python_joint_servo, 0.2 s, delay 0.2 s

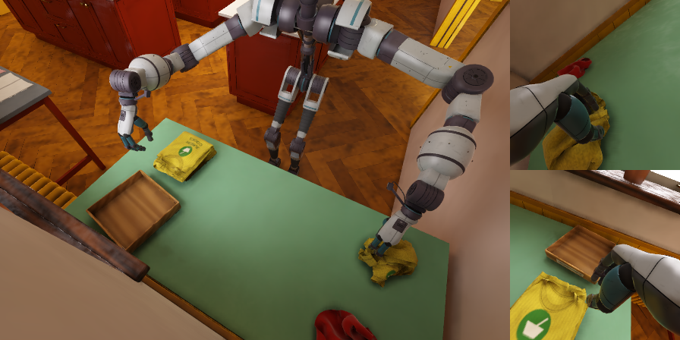R joints 71 45 -29 82 59 -80 23, 838 -385 174, -14 25 -96, 99 -3 -15, 32, tips 22 32 153, 30 84 155, 6 84 155. L joints 107 77 -108 83 96 -29 -6, 715 634 53, 1 -1 -100, -99 14 -1, 38, tips 21 -29 153, 30 -87 155, 6 -87 155. Torso joints 485. Base. Camera 1232 350 974, -51 -26 -82, -48 88 2
right.servo_j([1.233, 0.788, -0.511, 1.431, 1.033, -1.392, 0.395])
right.gripper.move(0.032)
right.move_thumb(0.022, 0.032, 0.153)
right.move_index(0.030, 0.084, 0.155)
right.move_middle(0.006, 0.084, 0.155)
left.servo_j([1.866, 1.352, -1.887, 1.441, 1.679, -0.507, -0.105])
left.gripper.move(0.038)
left.move_thumb(0.021, -0.029, 0.153)
left.move_index(0.030, -0.087, 0.155)
left.move_middle(0.006, -0.087, 0.155)
torso.move(0.485)
base.move(0.000, 0.000, 0.000)

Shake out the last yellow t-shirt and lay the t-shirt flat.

right.move_middle(0.006, 0.085, 0.154)
left.servo_j([1.860, 1.343, -1.886, 1.430, 1.685, -0.504, -0.109])
left.gripper.move(0.023)
left.move_thumb(0.022, -0.035, 0.153)
left.move_index(0.030, -0.078, 0.155)
left.move_middle(0.006, -0.078, 0.155)
